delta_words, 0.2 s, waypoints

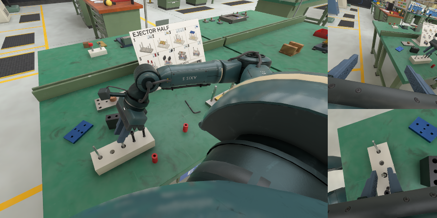R -140 392 273, -46 85 -26, -48 1 88, 24. L -450 232 -187, -19 32 93, 98 0 20, 110. Base. Head -46 45. Camera 496, 0 71 71, 100 0 0

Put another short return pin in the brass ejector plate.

R down 15 cw 1 B500500500
